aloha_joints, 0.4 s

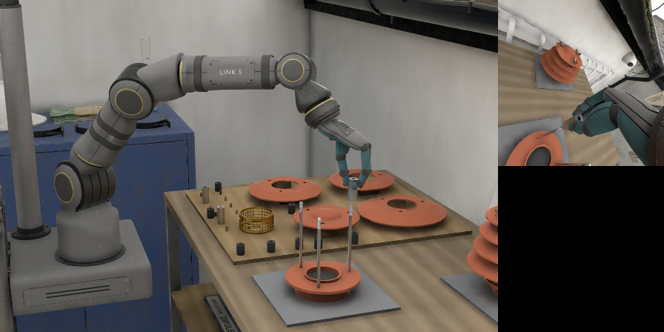R joints 58 32 31 59 -29 58 23, 500 -366 212, 1 0 -100, 64 -77 0, 8, tips 13 30 106, 19 52 107, 3 49 106. Torso joints 473. Base. Camera -35 -1578 628, 26 92 -28, 96 -28 -1
[1.004, 0.552, 0.549, 1.035, -0.509, 1.011, 0.396, 0.10, 0.013, 0.030, 0.106, 0.019, 0.052, 0.107, 0.003, 0.049, 0.106, 0.473, 0.000, 0.000, 0.000]

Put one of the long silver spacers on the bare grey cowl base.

[1.060, 0.480, 0.555, 1.196, -0.480, 0.867, 0.429, 0.00, 0.013, 0.042, 0.102, 0.018, 0.048, 0.106, 0.004, 0.043, 0.103, 0.473, 0.000, 0.000, 0.000]
